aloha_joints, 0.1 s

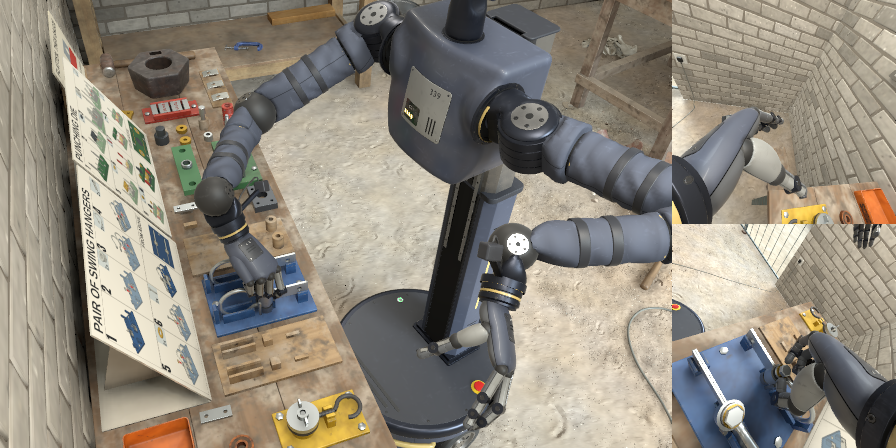R joints 61 13 -66 73 88 -75 -56, 520 45 59, 0 -1 -100, -27 96 -1, 14, tips 17 26 106, 17 67 108, 7 43 74, -10 41 63, -22 40 57. L joints 70 105 -76 136 35 -69 156, 447 483 247, 78 -13 -61, -4 -99 15, 96, tips 15 12 123, 21 -106 124, 4 -106 125, -13 -107 122, -28 -104 102. Torso joints 739. Base. Camera 864 797 1025, -41 -60 -69, -84 54 3
[1.220, 1.832, -1.319, 2.376, 0.613, -1.197, 2.725, 1.00, 0.015, 0.012, 0.123, 0.021, -0.106, 0.124, 0.004, -0.106, 0.125, -0.013, -0.107, 0.122, -0.028, -0.104, 0.102, 1.069, 0.232, -1.154, 1.280, 1.533, -1.305, -0.970, 0.14, 0.017, 0.026, 0.106, 0.017, 0.067, 0.108, 0.007, 0.043, 0.074, -0.010, 0.041, 0.063, -0.022, 0.040, 0.057, 0.739, 0.000, 0.000, 0.000]

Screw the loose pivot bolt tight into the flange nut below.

[1.220, 1.834, -1.319, 2.377, 0.614, -1.195, 2.725, 1.00, 0.015, 0.012, 0.123, 0.021, -0.106, 0.124, 0.004, -0.106, 0.125, -0.013, -0.107, 0.122, -0.028, -0.104, 0.102, 1.147, 0.076, -1.174, 0.983, 1.663, -1.570, -1.498, 0.15, 0.018, 0.027, 0.106, 0.017, 0.068, 0.108, 0.007, 0.043, 0.074, -0.010, 0.041, 0.065, -0.021, 0.040, 0.058, 0.739, 0.000, 0.000, 0.000]
